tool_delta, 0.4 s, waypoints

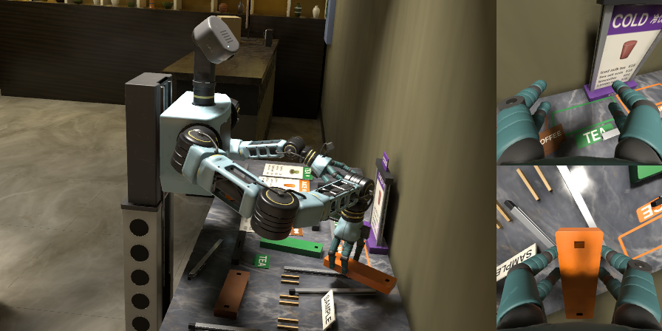R 298 707 1236, -3 100 2, 58 0 81, 51, tips 19 -33 130, 19 34 131, -19 34 131, -19 -34 131. L 376 641 1673, 84 41 -36, -39 0 -92, 92, tips 19 54 131, 19 -54 131, -19 -53 132, -19 54 131. Base. Camera 782, 2 34 94, 100 -5 0

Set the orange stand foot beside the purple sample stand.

R546546500501499432485t500525493i500461485m500461485r500539485 L500500500501500500499t500499500i500500500m500500500r500500500 B500500500
